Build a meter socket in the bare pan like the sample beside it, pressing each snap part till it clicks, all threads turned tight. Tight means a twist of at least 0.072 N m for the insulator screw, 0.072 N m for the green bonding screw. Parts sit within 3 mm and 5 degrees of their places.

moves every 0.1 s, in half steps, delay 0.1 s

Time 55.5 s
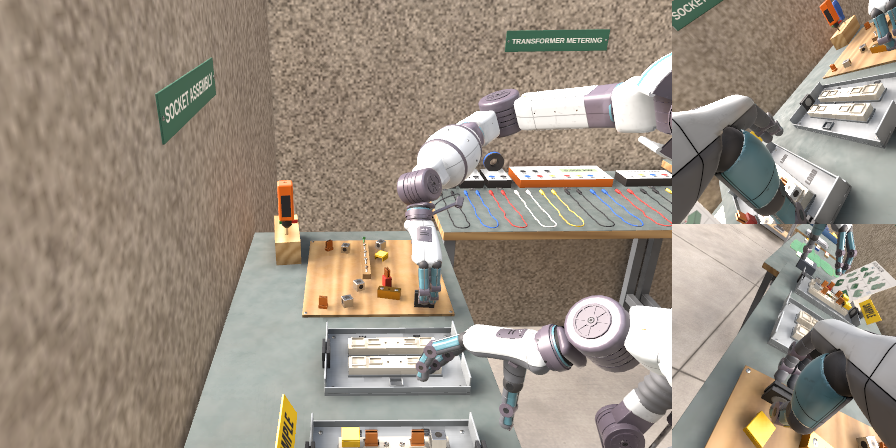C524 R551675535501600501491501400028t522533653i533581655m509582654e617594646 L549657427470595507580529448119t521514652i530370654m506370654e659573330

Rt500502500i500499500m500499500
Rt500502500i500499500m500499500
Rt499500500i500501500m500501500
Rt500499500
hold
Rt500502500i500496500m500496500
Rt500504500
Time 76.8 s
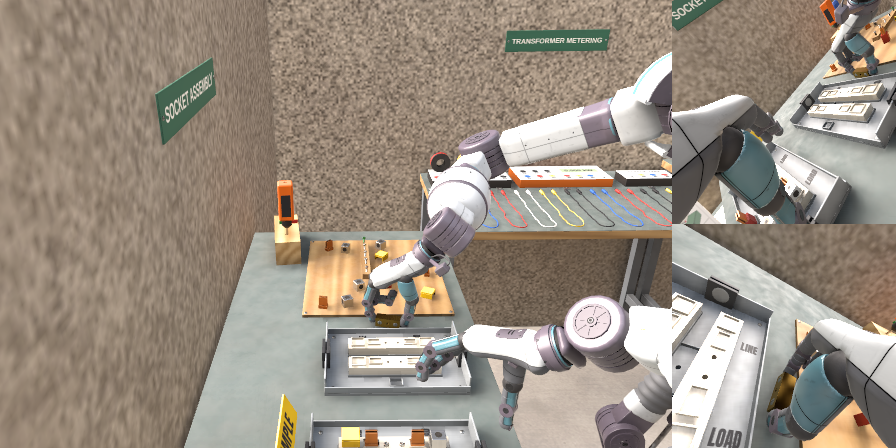C524 R527679519499600501403498525031t521523653i522594654m509554588e599615617 L549657427470595507580529448119t521514652i530370654m506370654e659573330

R503452516500468500500t501512498m500500496e512456545
R505460526500462500500e522454557
R505468538498460500500m500500496e532456565
R507482548498460498500e543464567
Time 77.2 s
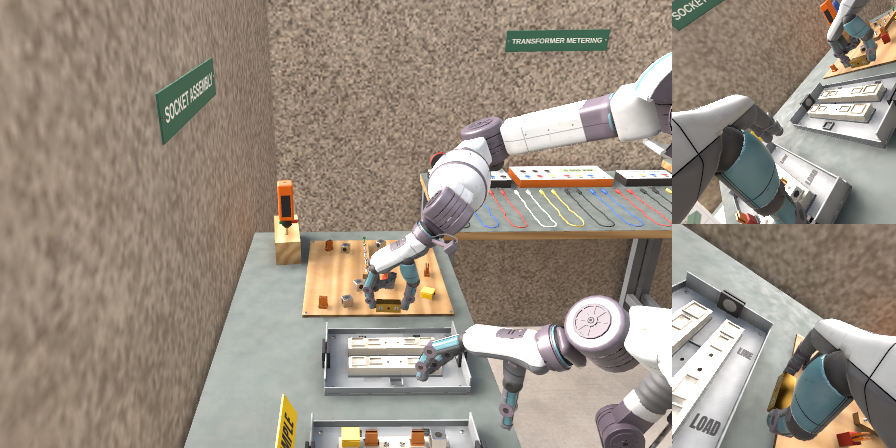C524 R528671523498600501400498501031t522523653i521594655m509554583e603607627 L549657427470595507580529448119t521514652i530370654m506370654e659573330

R507492552500458498500m500500496e547466567
R507496552500458498500e548466561
R507504550498460498500e544468555
R505512542498464500500m500502499
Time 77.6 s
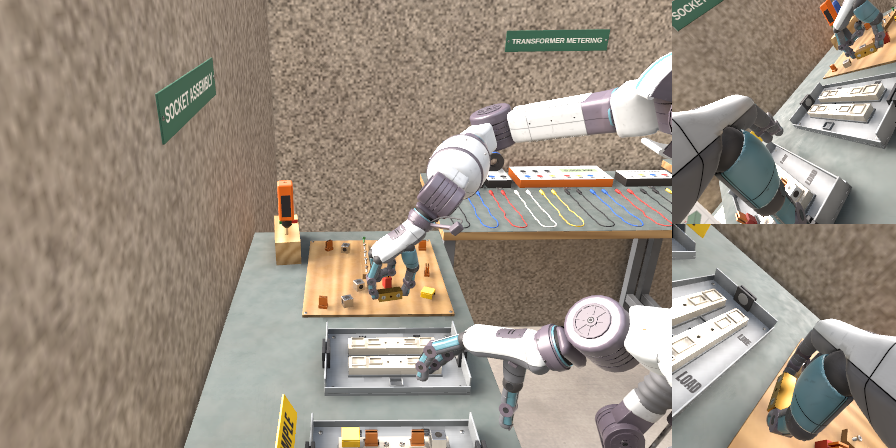C524 R529671532499600501403499476031t522523653i521594655m509554580e610602636 L549657427470595507580529448119t521514652i530370654m506370654e659573330

R503526528498474500500
R502530514500482500500
R501520504
R500508502500496500500
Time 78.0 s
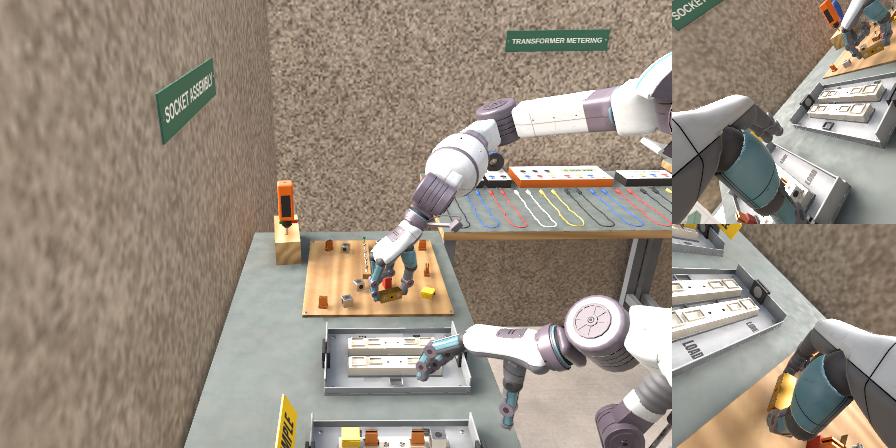C524 R530675537498600500408499460032t522523653i521594655m509556579e615600642 L549657427470595507580529448119t522514652i530370654m506370654e659573330

hold
hold
hold
R500512500498498502500
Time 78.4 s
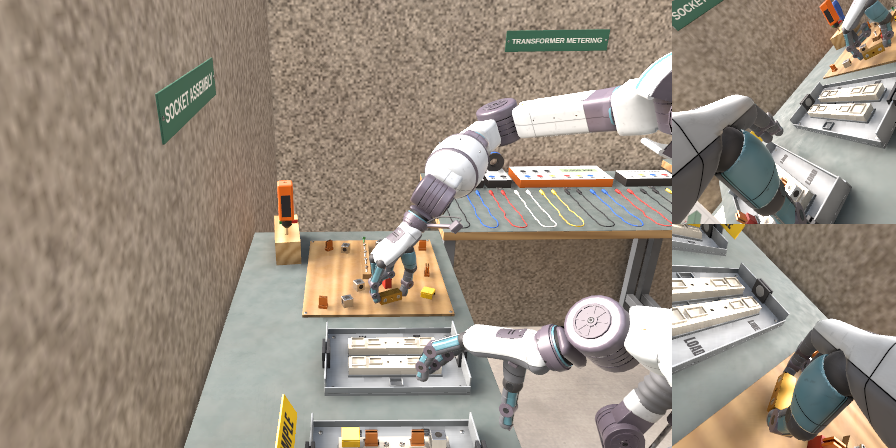C524 R530676537498600500409499459032t522523653i521594655m509556579e616600643 L549657427470595507580529448119t521514652i530370654m506370654e659573330

R500522500
R502522502498498502500
R500510500
hold
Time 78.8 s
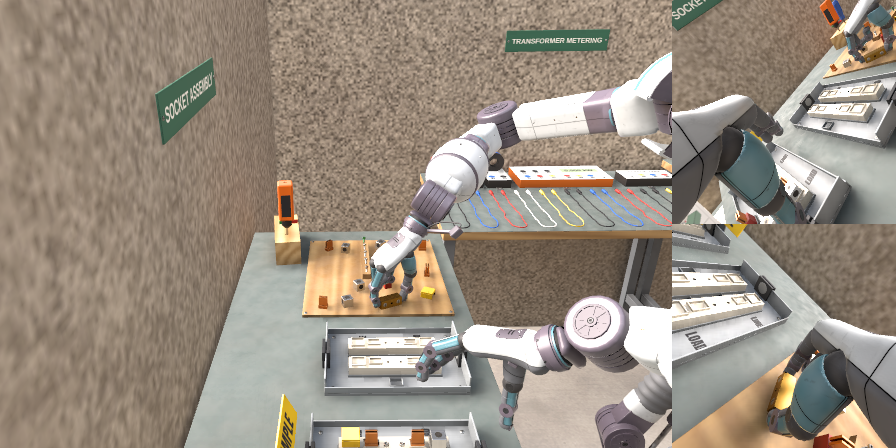C524 R530679537497600499409497458032t522523653i521594655m509556579e617602643 L549657427470595507580529448119t521514652i530370654m506370654e659573330

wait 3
R500502500t500506499i501494499
Rt501500500i500500501
Rt500499500i500501500
hold
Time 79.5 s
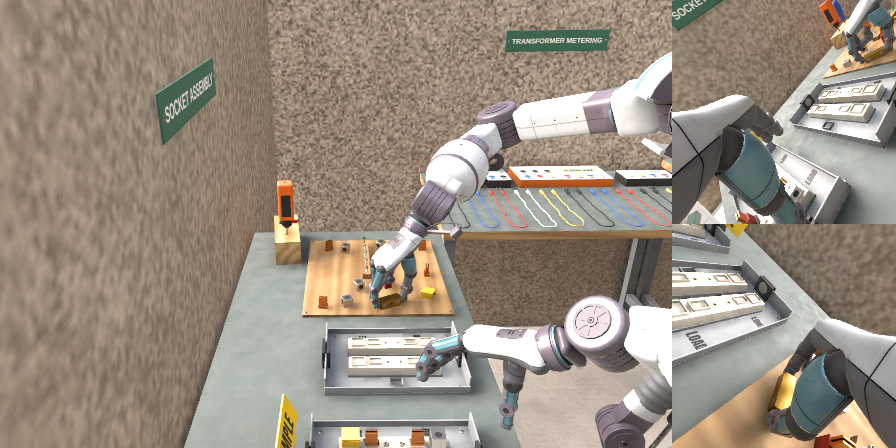C524 R530679537497600499409497458032t522523653i521595655m509556579e617602643 L549657427470595507580529448119t521514652i530370654m506370654e659573330

Rt500499500i500500499
Rt500498500i500501500
Rt500494500i500504500m500500501
Rt500490500i500507500m500499506
Rt500489501i500505500m500498509
Rt500490501i500502500m500498509
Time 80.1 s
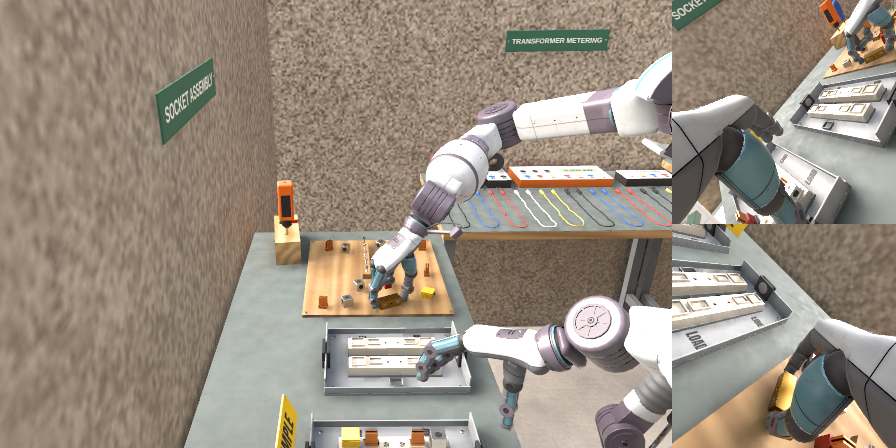C524 R530680537497600499409497458041t522517653i521602655m509555582e617602643 L549657427470595507580529448119t521514652i530370654m506370654e659573330

Ri500499500m500500507
Rm500500505
hold
Rt499499500m500500502
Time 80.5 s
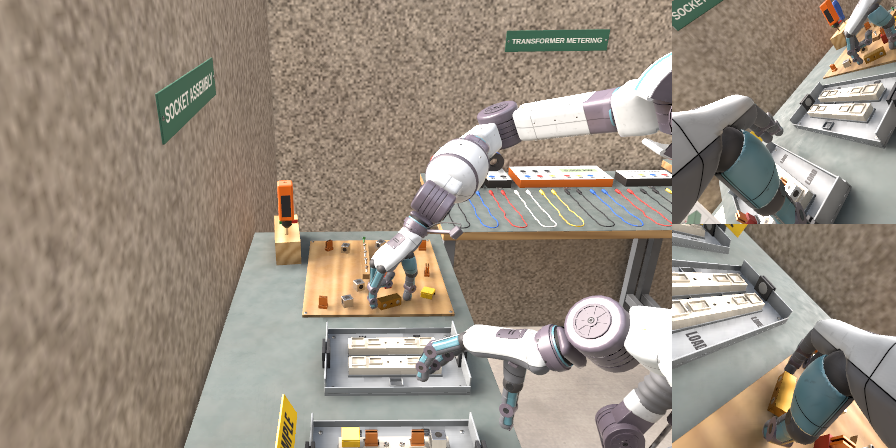C524 R530679537497600499409497458047t522511654i521602655m509554591e617602642 L549657427470595507580529448119t521514652i530370654m506370654e659573330

R502502500507500505500
R503502495520500511500t499500499
R504502491531500515500t499501499e473502474
R504504489533502516500t499502499e466504470
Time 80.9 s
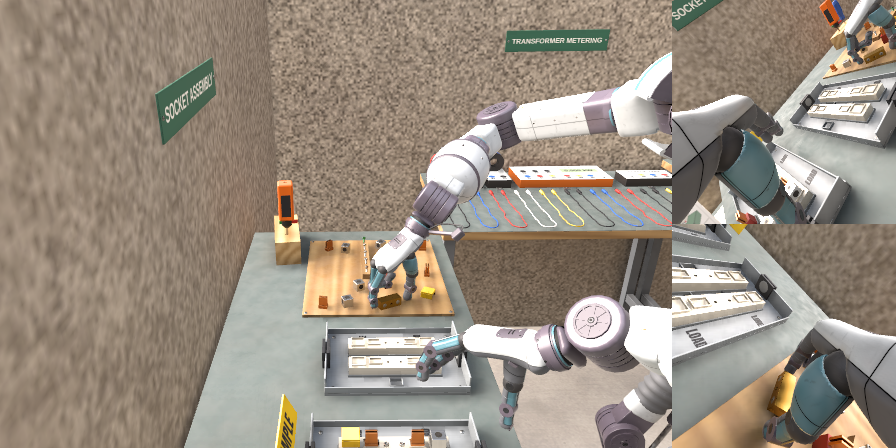C524 R530679537495600505409497458047t522511654i521602655m509554593e616603641 L549657427470595507580529448119t522514652i530370654m506370654e659573330

R503502491535502516500
R503504491535500516500t500502500
R503504491536500518500
R504504491536500518500t500502501
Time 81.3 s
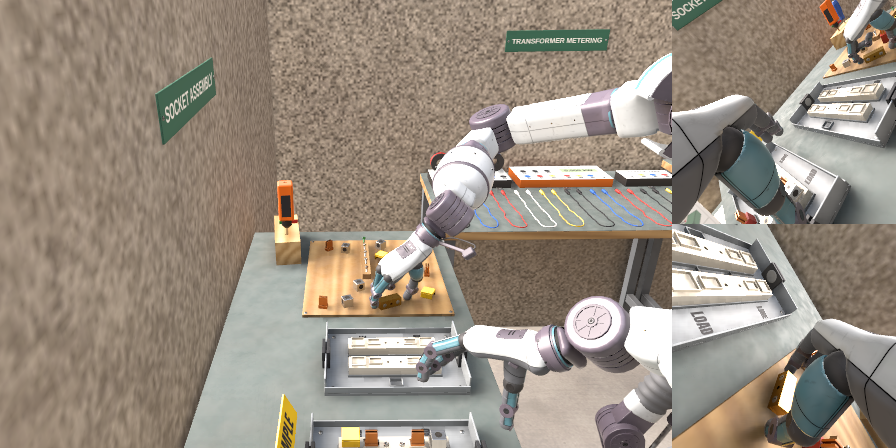C524 R530680536483594530409497458045t521513653i521602655m509554593e607604633 L549657427470595507580529448119t521514652i530370654m506370654e659573330

R504506491535500516500t501502501
R503506491535500516500
R503508491533502516500e465508451
R503508493531502515500t501501500
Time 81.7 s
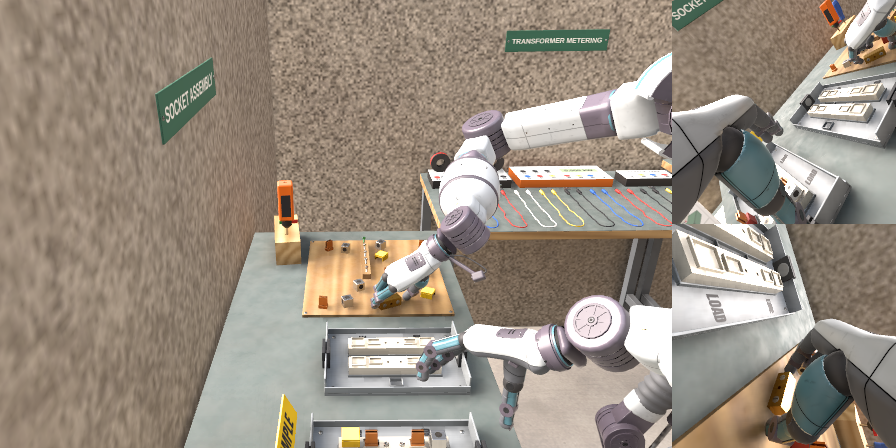C524 R531680536475584549410498458044t521514653i521602655m509554593e602606627 L549657427470595507580529448119t522514652i530370654m506370654e659573330

R501506496524500512500t502501500
R502506498516500507500
hold
R500504500502500502500t502501500
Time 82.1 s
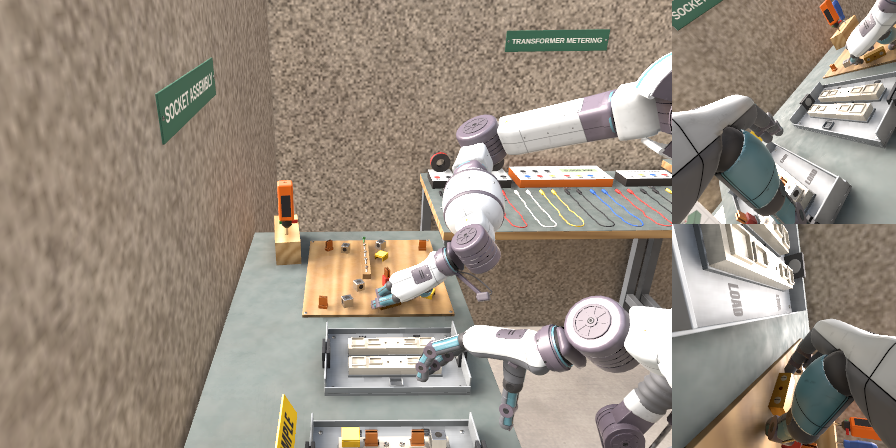C524 R531680535469572562409497458043t520514653i521602655m509554593e598607620 L549657427470595507580529448119t521514652i530370654m506370654e659573330

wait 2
Rt503501500
hold
Rt503500500
R498502500
R494504501t504500500
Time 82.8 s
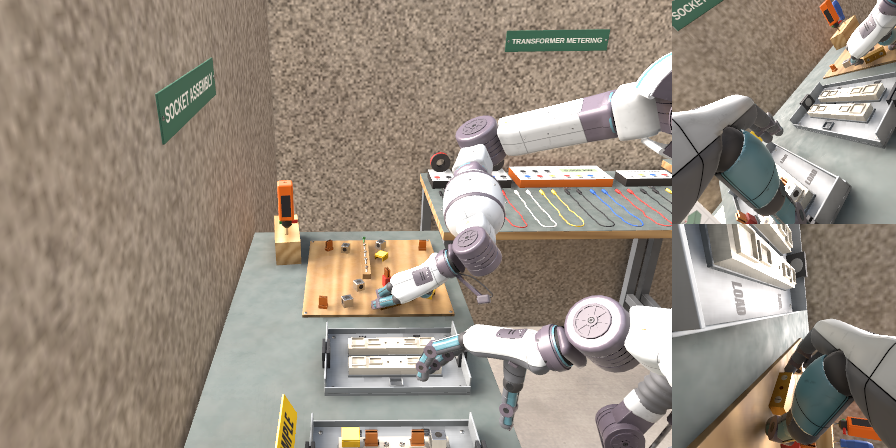C524 R531680535469571563409498458043t520515653i521602655m509554593e597608619 L549657427470595507580529448119t521514652i530370654m506370654e659573330

R492506503
R492506503
hold
Rt504502500
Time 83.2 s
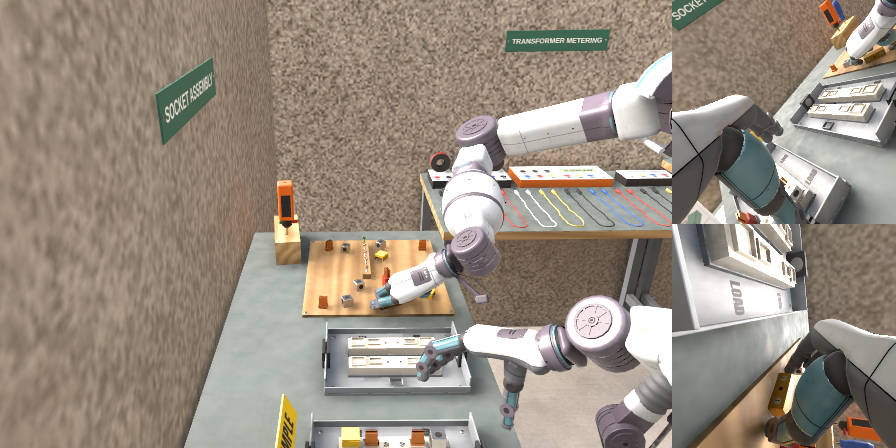C524 R530680535469571563409498458045t520513653i521602655m509554593e597608619 L549657427470595507580529448119t521514652i530370654m506370654e659573330

hold
Rt505503501
Rt502505501i500497500
Rt501506501i500496500
Rt501505500i500495500
Rt502504500i500495500
Rt502504500i500494500
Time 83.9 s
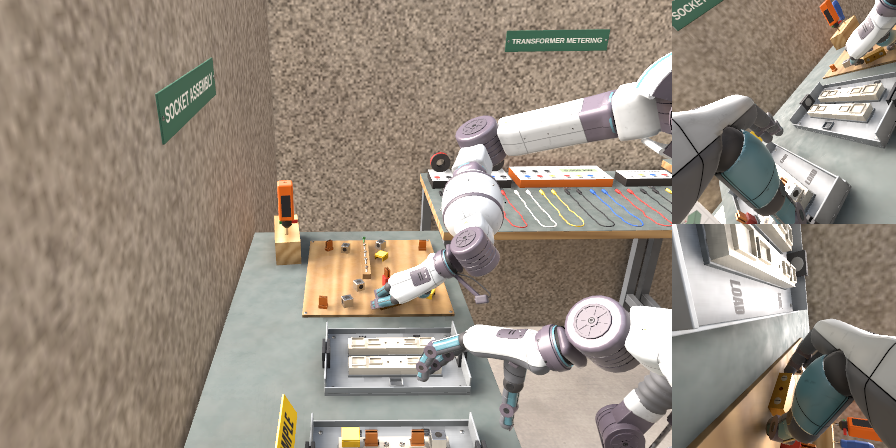C524 R530681535469571563409498458040t519515653i521598655m509554593e597608619 L549657427470595507580529448119t521514652i530370654m506370654e659573330

Rt503504500i501495500
Ri500499500
Rt503505500
Rt503505500
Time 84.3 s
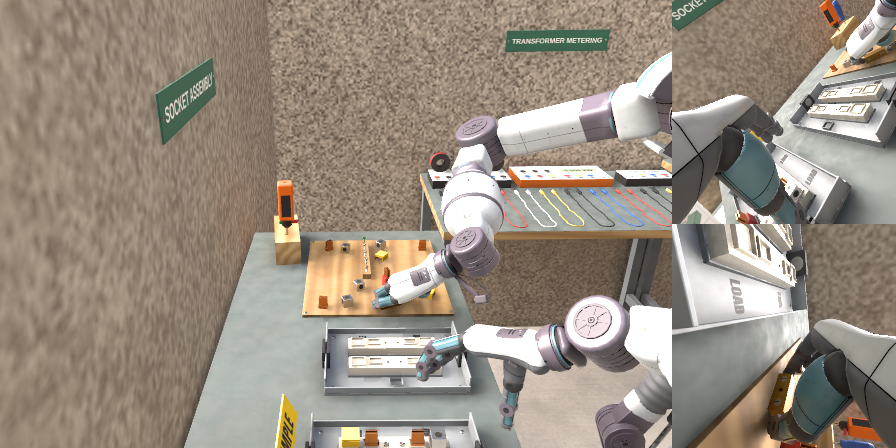C524 R530681536469571563409498458036t518518653i521594655m509554593e597608619 L549657427470595507580529448119t521514652i530370654m506370654e659573330

Rt503505500
Rt503505500
Rt503505500
Rt503503500i500496500
Rt503507499i501492499m500500498
Rt504511499i502488498m500499496
Rt504513499i502488498
R500496500496500501500t504514498m500500496
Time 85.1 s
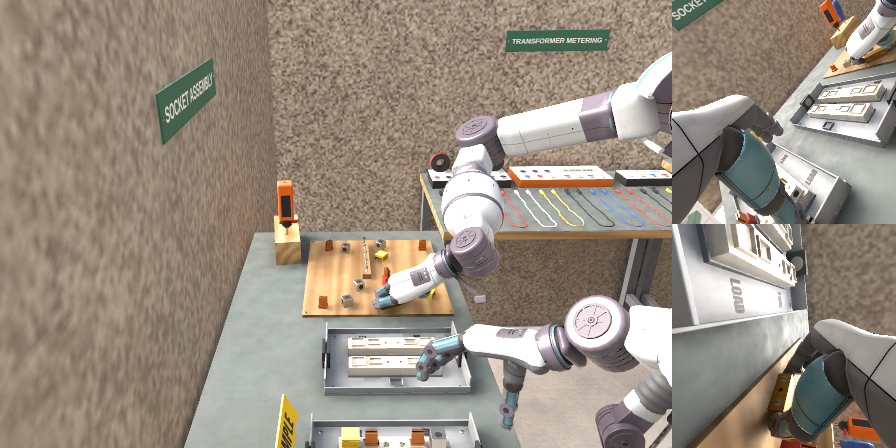C524 R530681536469571563409498458033t518520653i522591654m509554590e597608619 L549657427470595507580529448119t521514652i530370654m506370654e659573330

R498484500490502500500m500500496
R498476502479506498500t503513499m500500496
R497478505471508495500i501488498m500500496e520490533
R499484506464510492500
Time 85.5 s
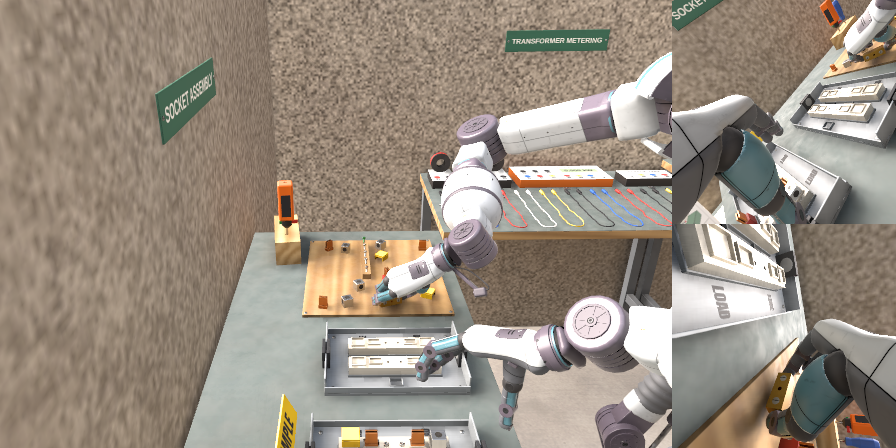C524 R530678536471577557408495460032t521521653i522592655m509554585e599607621 L549657427470595507580529448119t521514652i530370654m506370654e659573330

R499486506462510493500t499513498m500500496
R497486507462510493500
R497488507462510495500m500501497
R497486507462510495500e535498538
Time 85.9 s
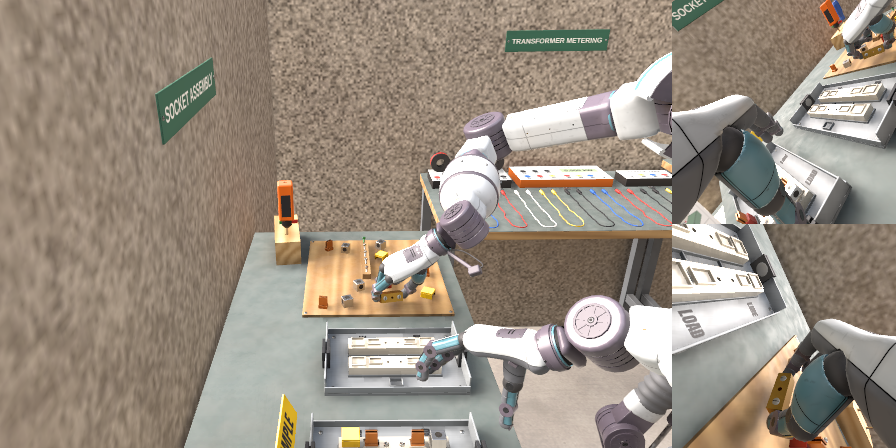C524 R529676536479590538405491469032t520521653i522592655m509554581e605607629 L549657427470595507580529448119t521514652i530370654m506370654e659573330

R499488506462510493500e537496538
R497488507462510493500m500501498e537498538
R499490506462510493500e539502536
R499494508462510493500e541504535
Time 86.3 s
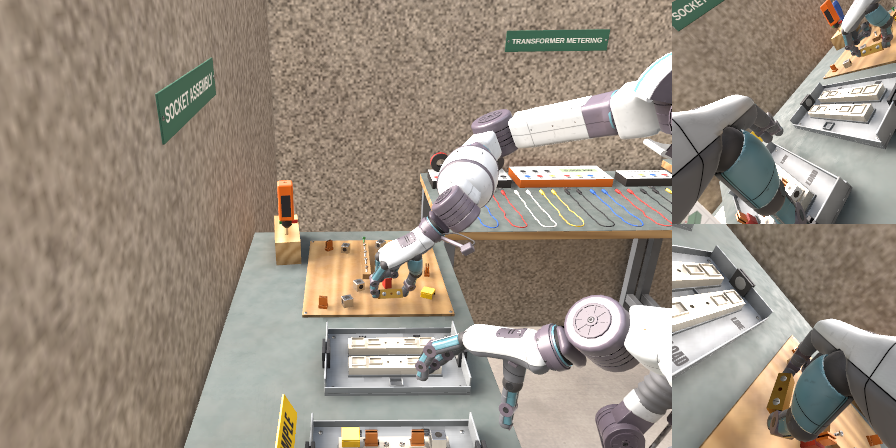C524 R530674536486598512403489480033t520521653i522592655m509556579e614607638 L549657427470595507580529448119t522514652i530370654m506370654e659573330

R497490507460510495500e541502533
R499490506460510495500
R501494508462510493500
R499492506462510493500
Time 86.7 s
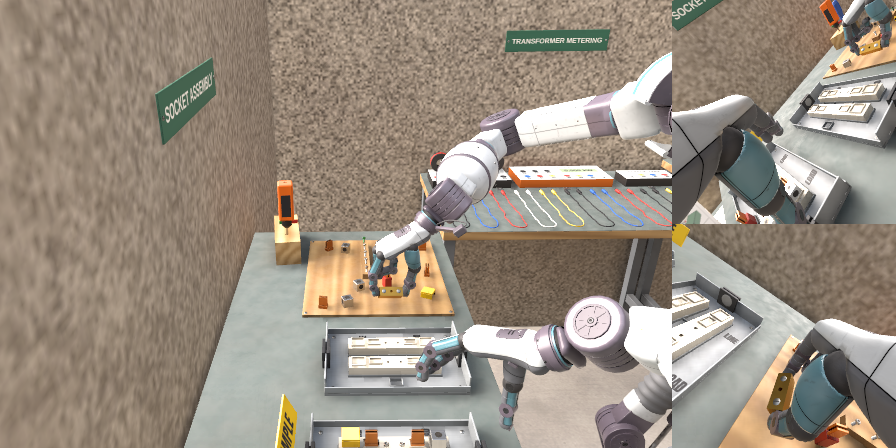C524 R530673536490599489401488488033t520521653i522592655m509556578e619608642 L549657427470595507580529448119t522514652i530370654m506370654e659573330

R497496505462510495500
R499502504462510495500
R499506506462510493500
R499510506462510493500e533510516
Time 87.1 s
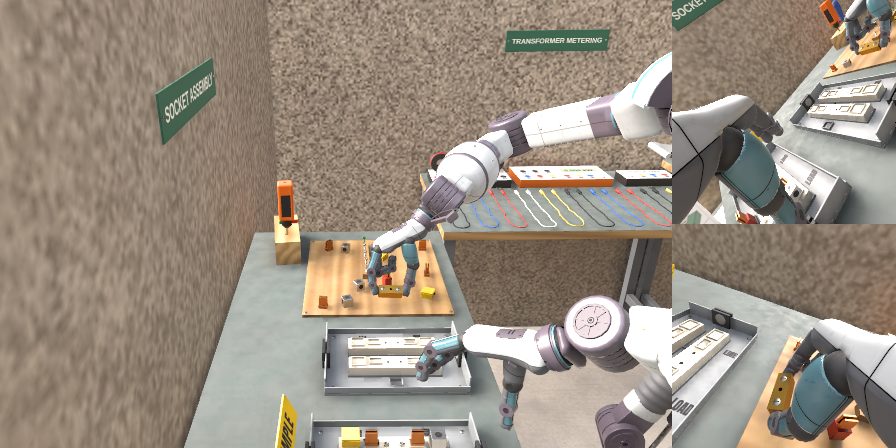C524 R529672536493593465400491498033t519521653i522592655m509556578e627610647 L549657427470595507580529448119t522514652i530370654m506370654e659573330

R499512506462510495500
R499512506462510495500
R499512508462510493500
R501514506466508494500
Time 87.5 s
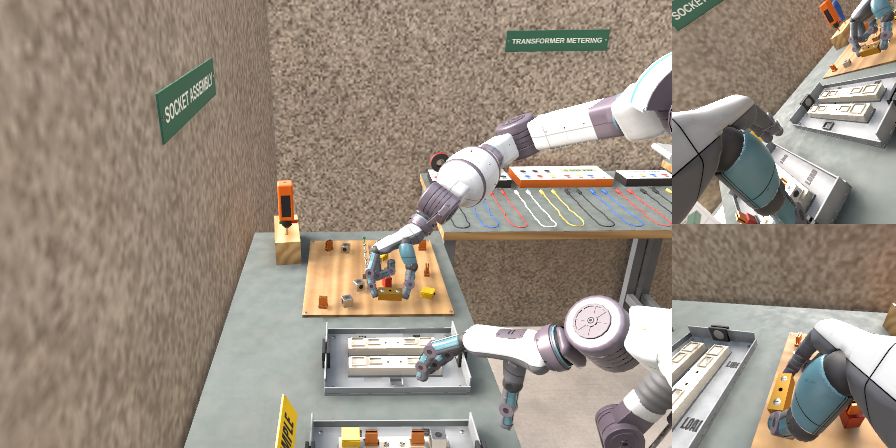C524 R529674536494582443400497507033t519521653i522592655m509556578e634613650 L549657427470595507580529448119t521514652i530370654m506370654e659573330

R501520504475506496500
R502520500484504499500
R500512500492504499500
R500504500496502499500
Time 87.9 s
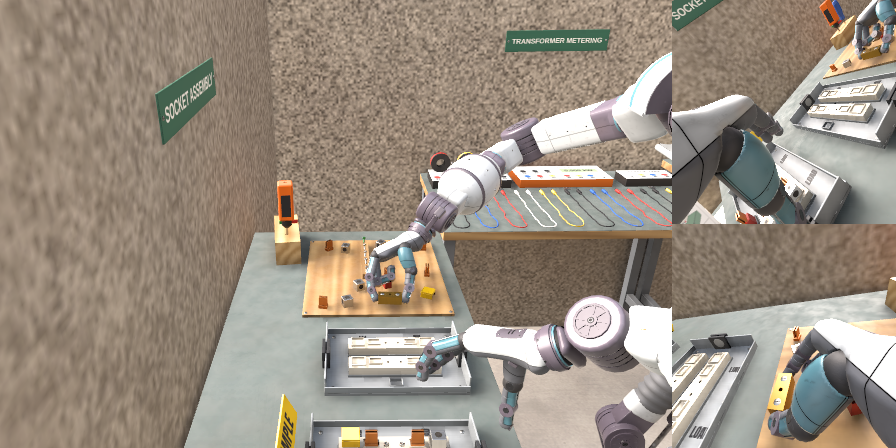C524 R529677536493572431401501511033t519521653i522592655m509556578e638616650 L549657427470595507580529448119t522514652i530370654m506370654e659573330

R500502500
hold
hold
hold
R502508500496502503500
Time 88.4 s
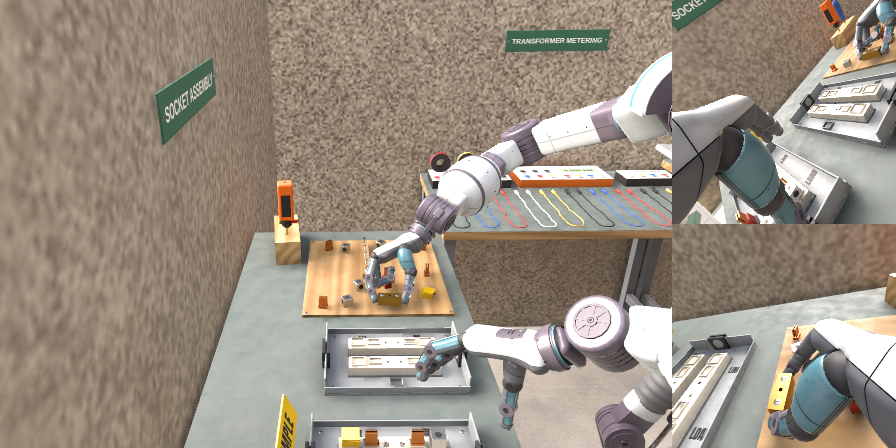C524 R529678536493571430401502511033t519521653i522592655m509556578e639617650 L549657427470595507580529448119t521514652i530370654m506370654e659573330

R502518502493502505500
R502522502
R500510502
R500508500
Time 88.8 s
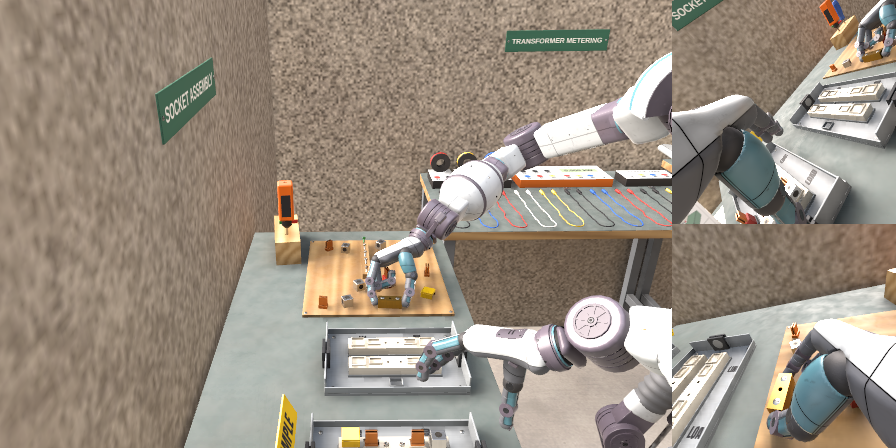C524 R529680536491569428401500512033t521521653i522592655m509556578e641620650 L549657427470595507580529448119t522514652i530370654m506370654e659573330

hold
Rt498512498
hold
hold
Rt499506499i501494499
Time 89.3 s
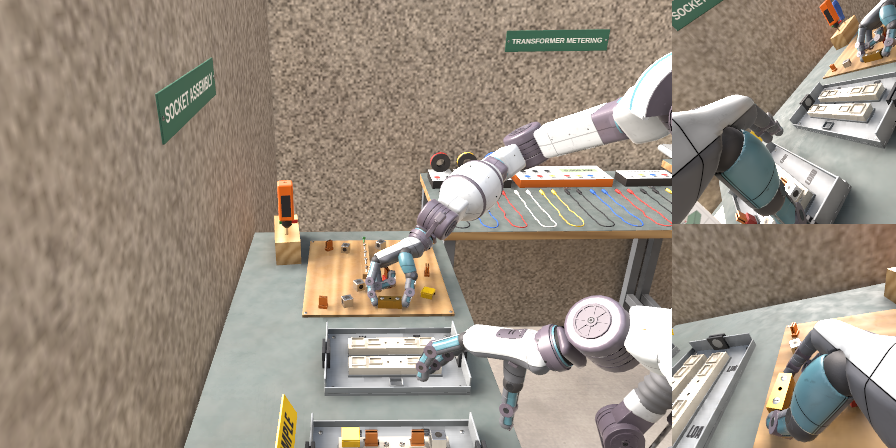C524 R529680536492569428401500512033t522521653i522592655m509556578e641620650 L549657427470595507580529448119t522514652i530370654m506370654e659573330

Rt500500501i500500501
Rt500499500i500501500
hold
Rt500499500i500501500
Rt499498500i500501500
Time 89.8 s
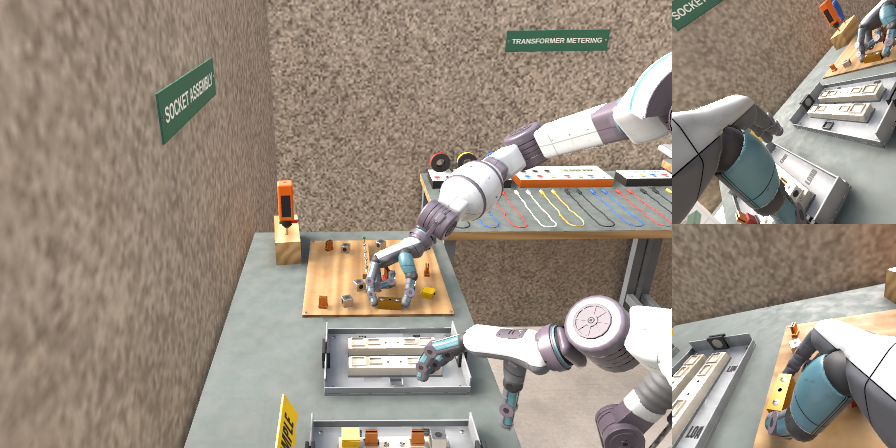C524 R529680536491569428401500512035t523519653i522594655m509556578e641620650 L549657427470595507580529448119t521514652i530370654m506370654e659573330

Rt499495500i500506500m500500501
Rt498492500i499510500m500499507
Rt498491500i499510499m500498509
Rt498492500i499508499m500499510
Rm500500507
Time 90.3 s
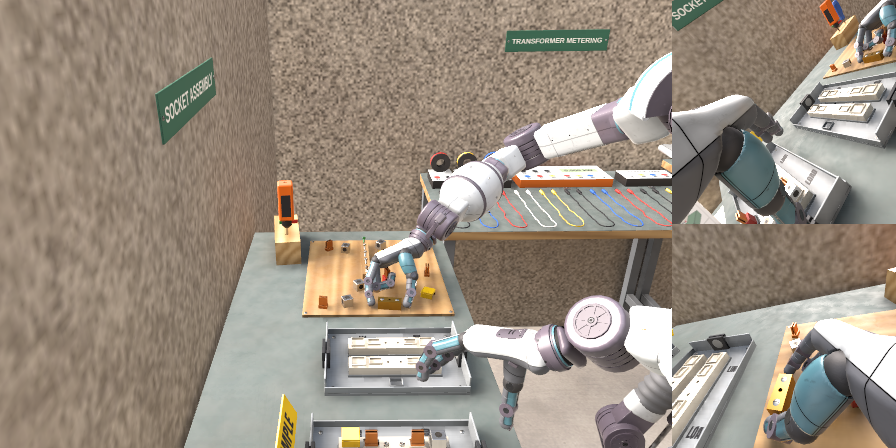C524 R529680536491569428401500512044t523514653i521602655m509554584e641620650 L549657427470595507580529448119t521514652i530370654m506370654e659573330

Rt497496500i500500501m500501505
Rt498501500i500498501m500500504
Rt499505500i501495501m500500502
R500502498508500499500t499511500i501491500m500500498
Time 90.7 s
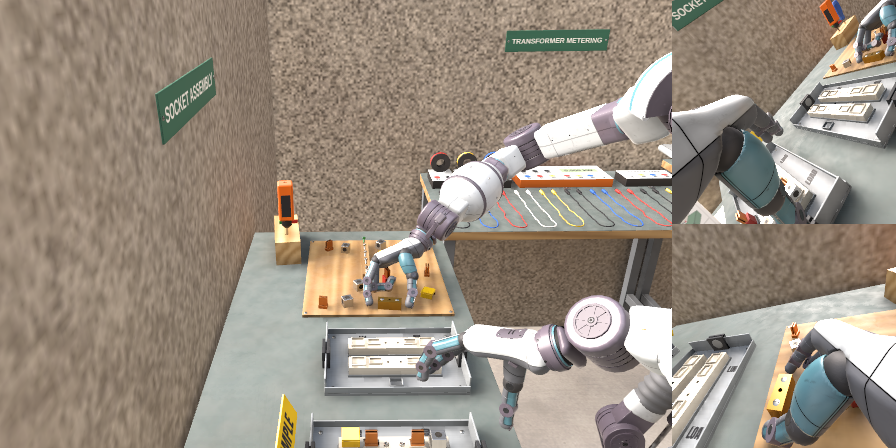C524 R529680536491569428401500512049t522510653i521605655m509554592e641620650 L549657427470595507580529448119t521514652i530370654m506370654e659573330

R499498496522500498500t499515499i501487499m500499496e477484496
R499494494534498496500t499513499i500489499
R499492492540498497500t499506499i500495499m500500496
R499492492542498495500t498493500i499508500m500501504
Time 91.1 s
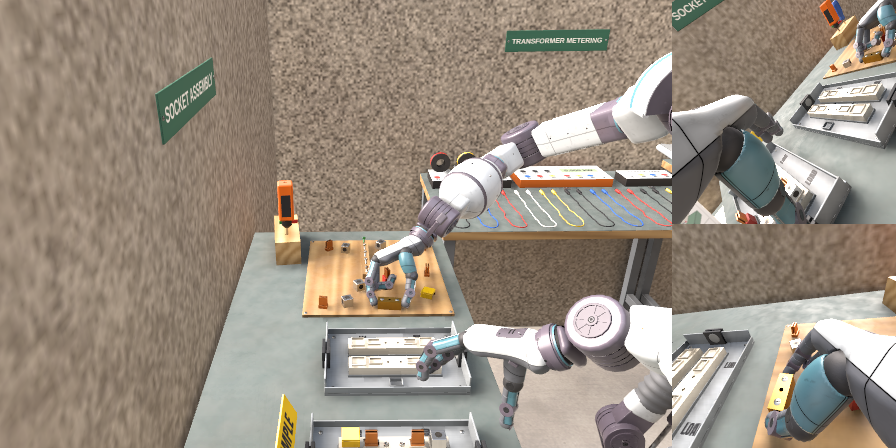C524 R529680536493579439401500511032t522521653i522594654m509553589e635617648 L549657427469595507580529448119t521514652i530370654m506370654e659573330

R501492492542498495500t498491500i499510500
R499492492540498495500t498490500i499510500
R499494492540498497500t500497500i500503500
R500494490540498497500i501499500
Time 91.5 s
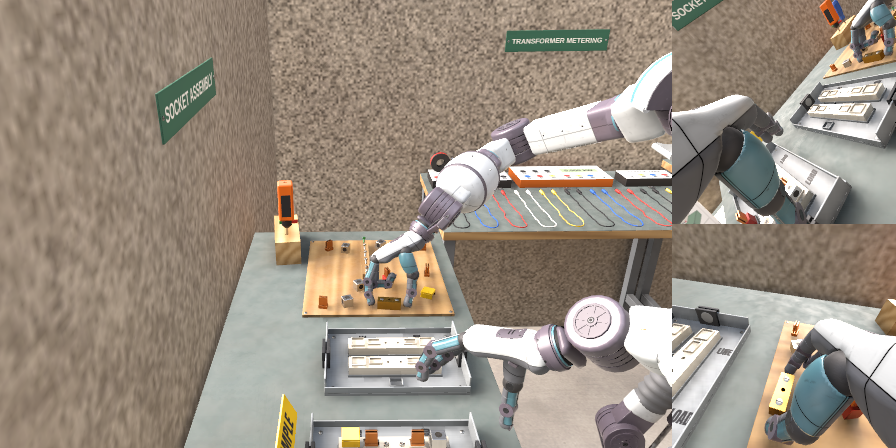C524 R529679536496591460401500511045t521514653i521603654m509554593e628615645 L549657427470595507580529448119t521514652i530370654m506370654e659573330

R500496490540498495500t501502500
R498496490540498495500i500498500e440484462
R498496490538498495500e442484460
R499498492530498497500e456488467
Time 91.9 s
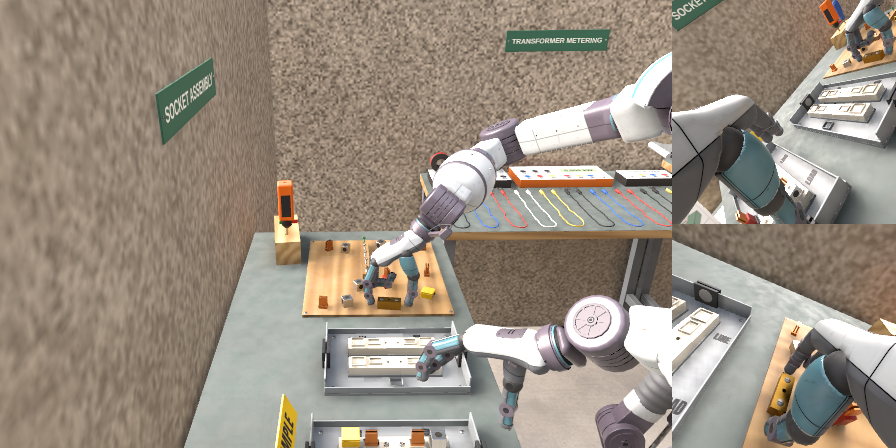C524 R529679535498599485400500509044t521514653i522602654m509554593e618613638 L549657427470595507580529448119t521514652i530370654m506370654e659573330

R499500496518498499500
R500502500508500499500
R502500500504500499500
hold
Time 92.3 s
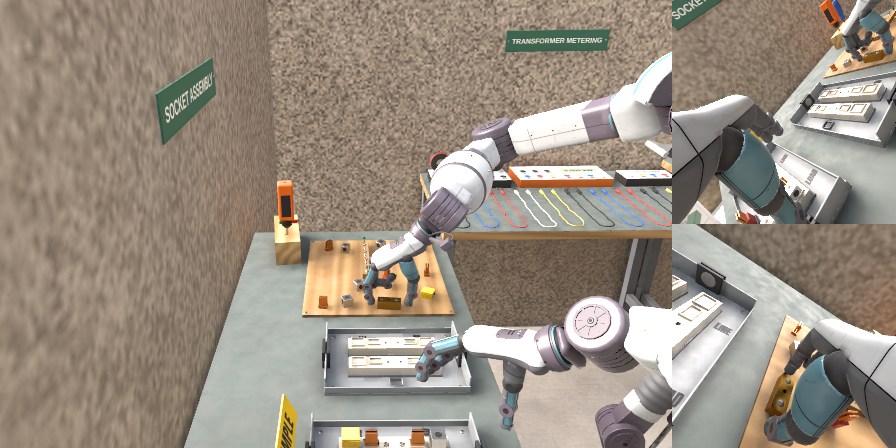C524 R529679535500600500400500508044t521514653i521602654m509554593e612612634 L549657427470595507580529448119t521514652i530370654m506370654e659573330

R500500498
hold
hold
hold
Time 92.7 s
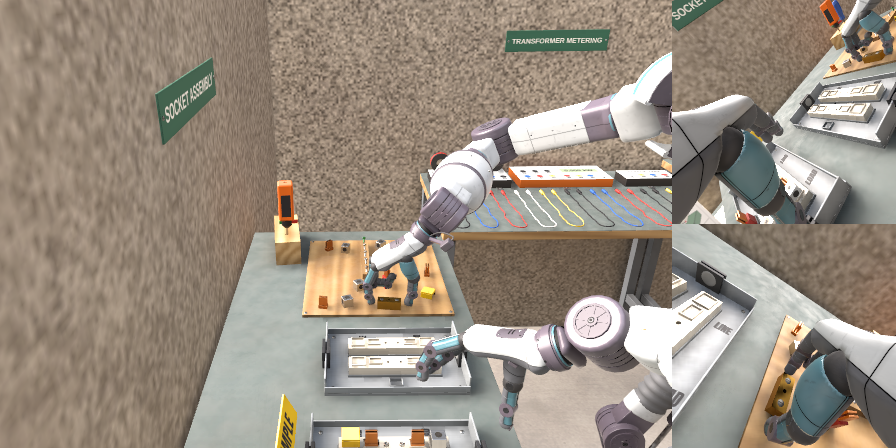C524 R529679535500600501400500508044t521514653i521602654m509554593e611612633 L549657427470595507580529448119t521514652i530370654m506370654e659573330

Rt500502500i500498500
Rt500505500i500495500
Ri500495500
Rt500505500i500495500
Rt500504500i500495500
Rt500504500i501495500
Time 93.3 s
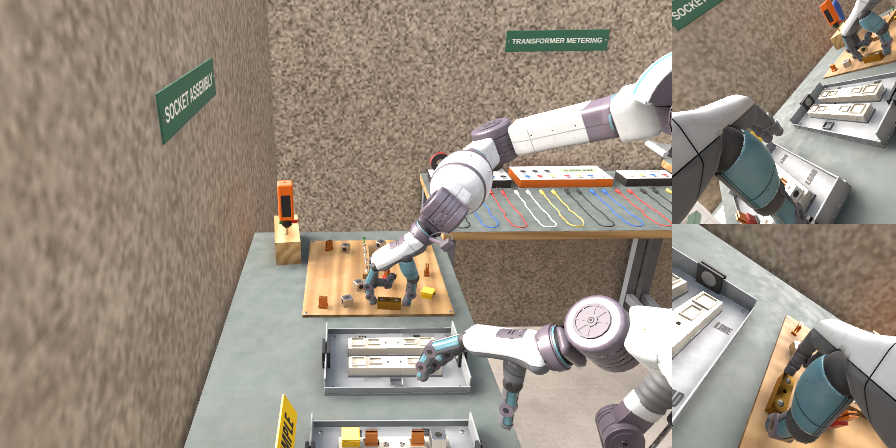C524 R529678535500600500400500508037t521518653i521597654m509554593e611612633 L549657427470595507580529448119t521514652i530370654m506370654e659573330

Rt500503500i500501500
Rt500501500i500499500
Rt501505500i501494500m500500498
Rt501509499i501489499m500499496
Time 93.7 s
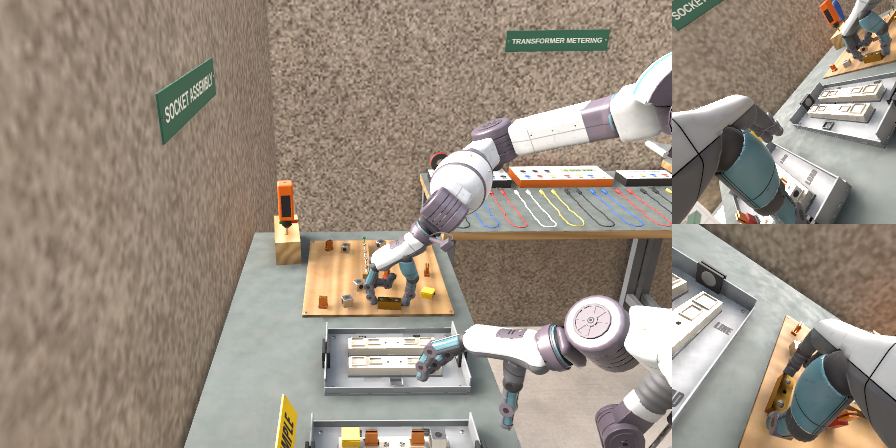C524 R529678535500600500400500508034t521521653i521595654m509554593e611612633 L549657427470595507580529448119t522514652i530370654m506370654e659573330

R500498500t501510499i502488499
R500480498t500512498i501488498m500500496
R501460494i501488498m500500496
R499444470500498500500t501513498m500500496
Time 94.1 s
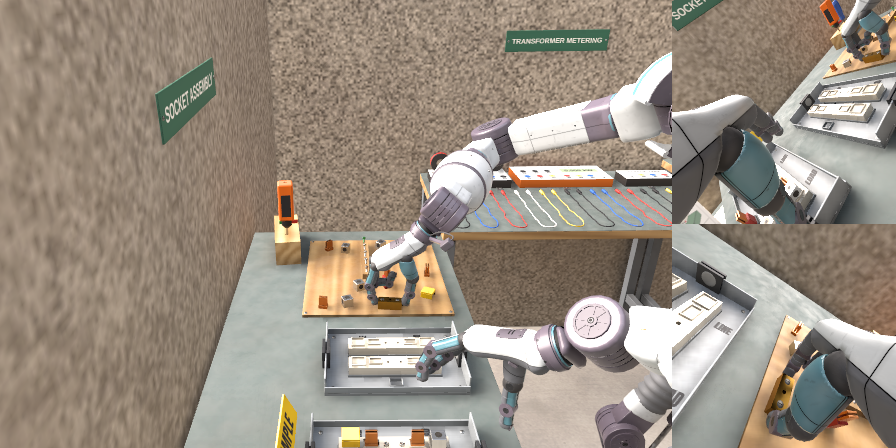C524 R529678535500600500400500508032t522521653i522593655m509554589e611612633 L549657427470595507580529448119t521514652i530370654m506370654e659573330

R498444442500496500500m500500496e460482469
R495458414500494498500e445492445
R494476399m500500496e441502429
R495496391500496498500e443514419
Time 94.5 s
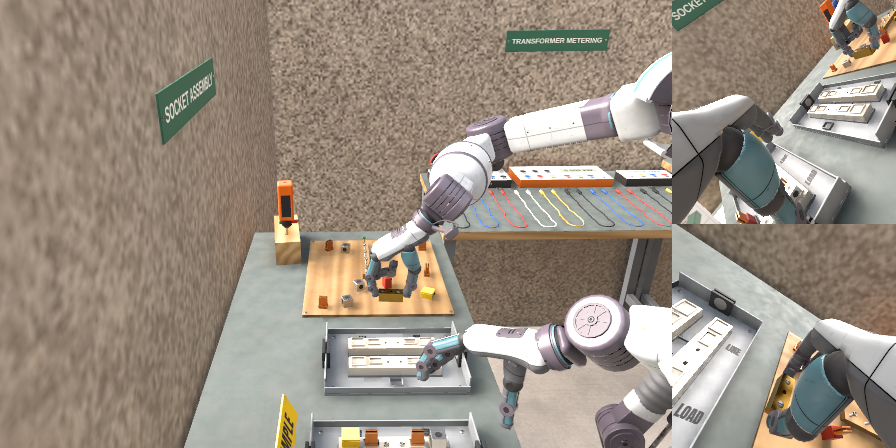C524 R528667525500600500400500506031t521522653i522593655m509554584e605609628 L549657427470595507580529448119t522514652i530370654m506370654e659573330

R493500392500494500500m500500496e446514416
R493498392e450512414
R495498395500496500500e454510413
R496500399500496500500m500502499e460510416
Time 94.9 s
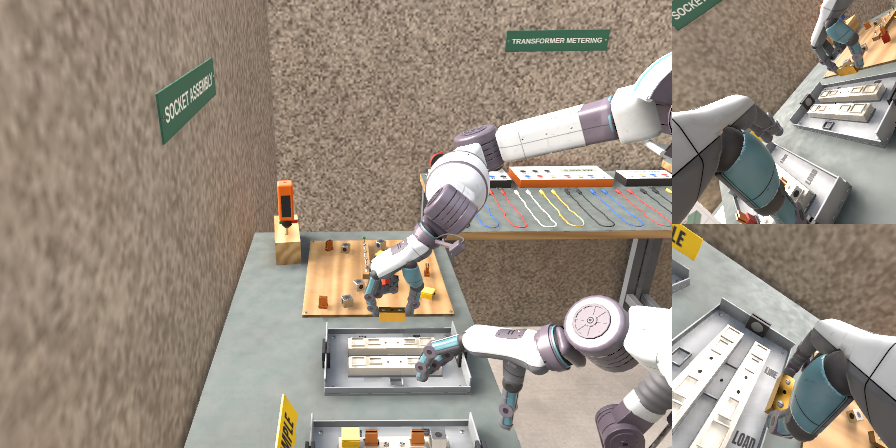C524 R527667504501600500400501502031t521522653i522593655m509554580e594611611 L549657427470595506580529448119t521514652i530370654m506370654e659573330

R496506409500494500500e468512424
R497518440e483514448
R499530470e495516474
R499524494
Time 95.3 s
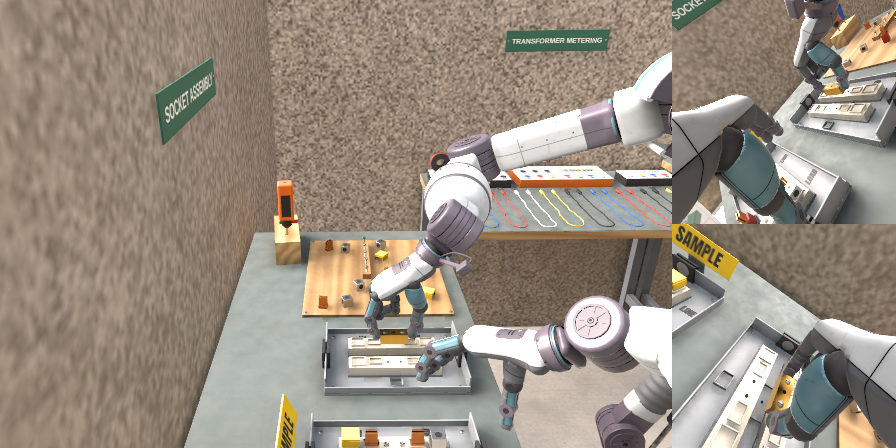C524 R526670485501600501400501499032t522522653i522593655m509556579e587614595 L549657426470595507580529448119t521514652i530370654m506370654e659573330

R500514500
hold
R502502498
hold
